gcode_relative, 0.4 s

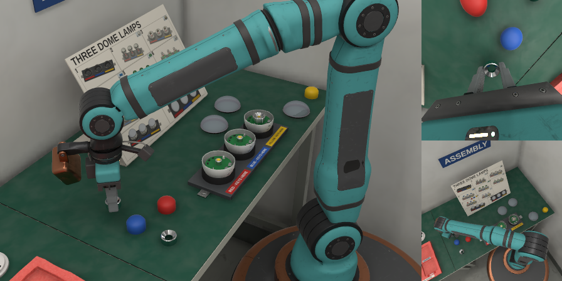R 310 478 844, 0 0 -100, -86 51 0, 33. Camera -503 890 1612, 63 -54 -57, -65 -76 0

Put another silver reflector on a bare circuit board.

G91 G1 X-14.7 Y-70.0 Z49.0 A0.0 B0.0 C0.0 S26.7
